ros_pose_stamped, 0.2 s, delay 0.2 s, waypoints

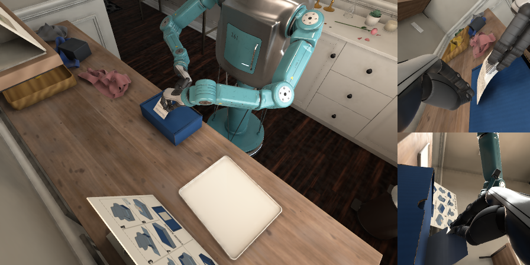R 543 -17 933, 90 24 -38, -4 89 46, 0, tips 15 44 122, 22 50 125, 4 50 123. L 610 35 940, 8 -24 -97, -34 91 -26, 0, tips 14 -47 123, 22 -50 125, 5 -49 124. Base. Camera 959 532 1575, -44 -42 -80, -72 69 3
right_pose: {position: {x: 0.5429, y: -0.0167, z: 0.9325}, orientation: {x: 0.109, y: 0.822, z: 0.211, w: 0.517}}
right_gripper: {position: 0.0000}
right_thumb: {thumb_x: 0.0153, thumb_y: 0.0442, thumb_z: 0.1222}
right_index: {index_x: 0.0221, index_y: 0.0500, index_z: 0.1247}
right_middle: {middle_x: 0.0041, middle_y: 0.0498, middle_z: 0.1229}
left_pose: {position: {x: 0.6101, y: 0.0349, z: 0.9398}, orientation: {x: -0.175, y: 0.976, z: -0.129, w: 0.020}}
left_gripper: {position: 0.0000}
left_thumb: {thumb_x: 0.0138, thumb_y: -0.0465, thumb_z: 0.1226}
left_index: {index_x: 0.0215, index_y: -0.0499, index_z: 0.1252}
left_middle: {middle_x: 0.0046, middle_y: -0.0494, middle_z: 0.1240}
base: {forward: 0.0000, left: 0.0000, turn_left: 0.000}

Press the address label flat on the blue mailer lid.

right_pose: {position: {x: 0.5370, y: -0.0176, z: 0.9180}, orientation: {x: 0.097, y: 0.790, z: 0.215, w: 0.566}}
right_thumb: {thumb_x: 0.0253, thumb_y: 0.0579, thumb_z: 0.1161}
right_index: {index_x: 0.0189, index_y: 0.0304, index_z: 0.1138}
right_middle: {middle_x: 0.0043, middle_y: 0.0488, middle_z: 0.1217}
left_pose: {position: {x: 0.6203, y: 0.0111, z: 0.9274}, orientation: {x: -0.176, y: 0.976, z: -0.129, w: 0.024}}
left_thumb: {thumb_x: 0.0193, thumb_y: -0.0726, thumb_z: 0.1088}
left_index: {index_x: 0.0183, index_y: -0.0299, index_z: 0.1152}
left_middle: {middle_x: 0.0049, middle_y: -0.0413, middle_z: 0.1196}
base: {forward: 0.0000, left: 0.0006, turn_left: 0.000}
